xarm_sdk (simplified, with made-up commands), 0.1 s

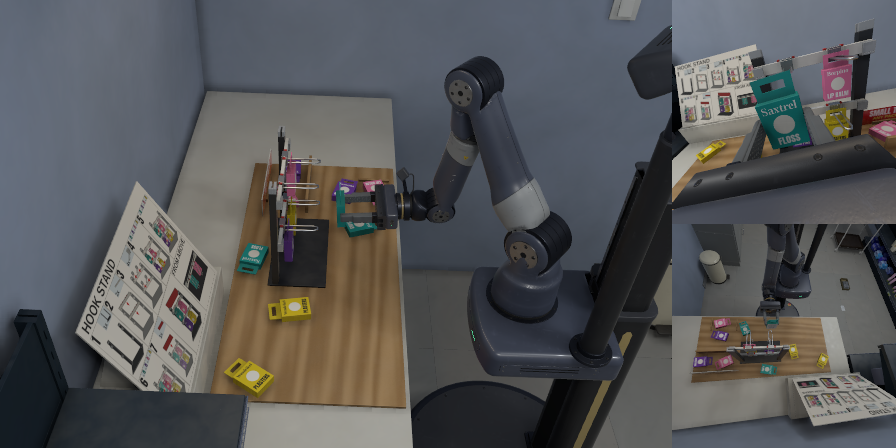R 475 -157 215, 100 5 -5, 5 -100 7, 55. Base. Camera 498 1147 1277, 0 -76 -65, -100 -2 3
arm.set_servo_cartesian([475.0, -157.4, 214.5, 126.6, -84.9, 56.2])
arm.set_gripper_position(425)
base.move(0.0, 0.0, 0.0)

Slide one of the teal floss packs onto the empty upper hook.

arm.set_servo_cartesian([505.6, -170.8, 214.4, 218.4, -89.3, -39.1])
arm.set_gripper_position(409)
base.move(0.1, -0.1, 0.0)
